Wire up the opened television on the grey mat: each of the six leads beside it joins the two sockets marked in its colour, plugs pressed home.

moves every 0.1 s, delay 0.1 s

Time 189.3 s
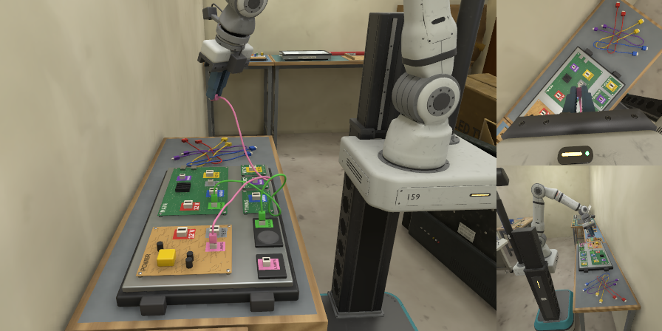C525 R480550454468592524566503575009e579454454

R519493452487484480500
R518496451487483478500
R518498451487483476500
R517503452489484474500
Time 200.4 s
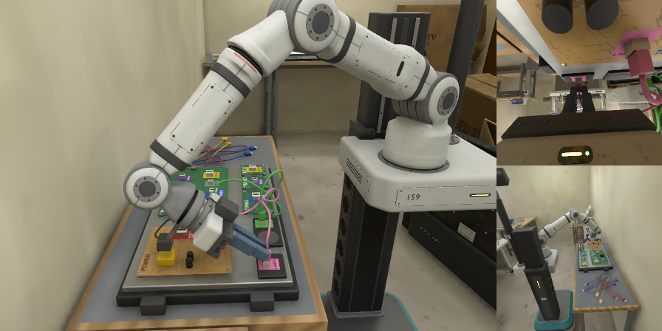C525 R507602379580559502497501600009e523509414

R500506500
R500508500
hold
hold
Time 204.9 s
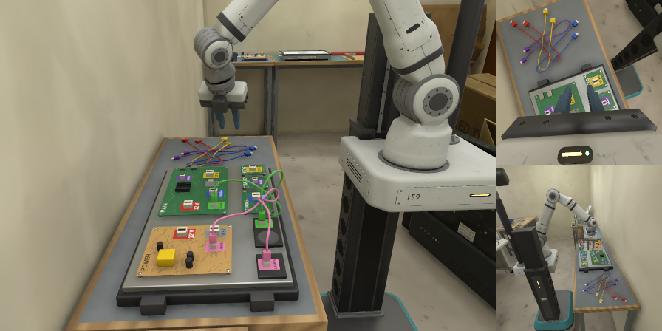C525 R487577480512588546597500474030e550466456

R494522560510512496500
R494523560509511496500
R495524560508510496500
R495526560507509496500
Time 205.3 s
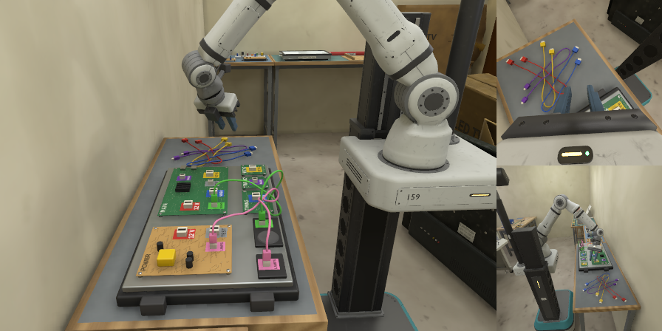C525 R484586506527580554590500456030e536476466

R495527559505507496500
R495528559504505497500
R496528557504504498500
R497529553
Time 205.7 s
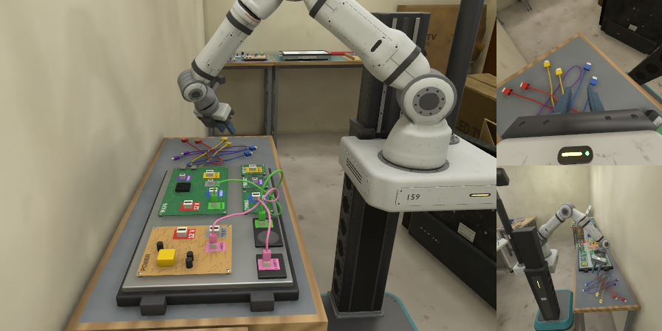C525 R482597532537574557584500445030e525491481

R498527544501500499500
R499524533
R499519522
R499514513
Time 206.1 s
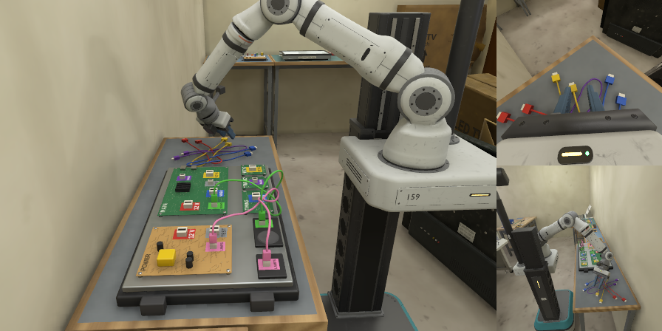C525 R481609551539572557583500444030e521503492

R500509506
R500505502
R500501501
hold
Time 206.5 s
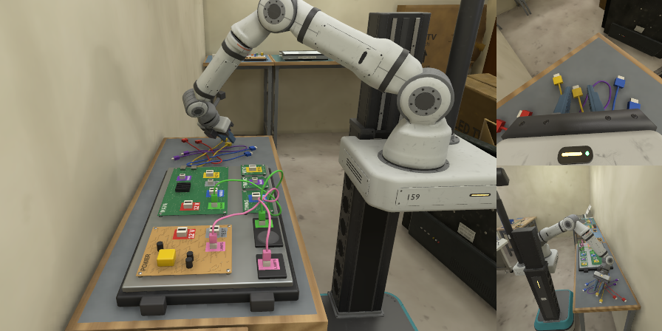C525 R481613555539572557583500444030e520507495

hold
hold
R500501500499499500500
R499502500498498501500
R499503500496496503500
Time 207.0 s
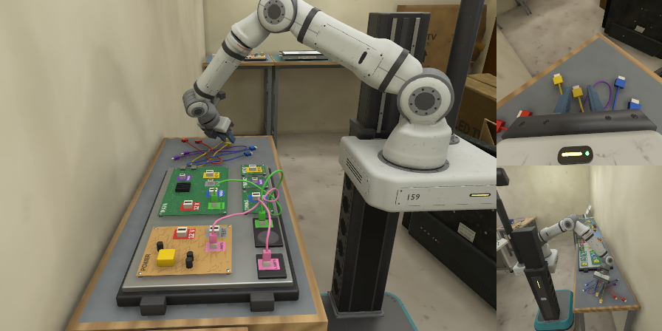C525 R481613555538572557583500445030e520507495

R499504501494494504500
R499506501493494503500
R498507501494495503500
R499506500497497502500
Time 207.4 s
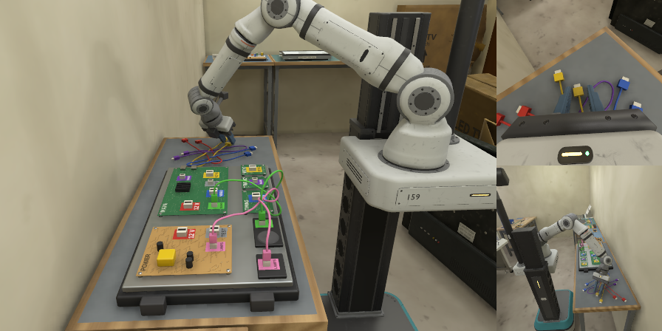C525 R481615556531578554587500451030e522504496

R500504500499498501500
hold
R500502500
R500502500500500500470
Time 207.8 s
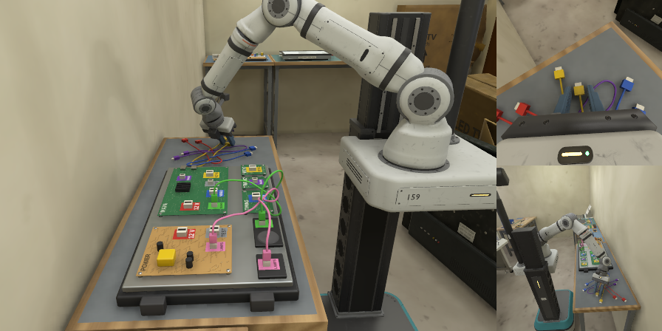C525 R480617556527580553589500454030e523504497

hold
hold
hold
hold
hold
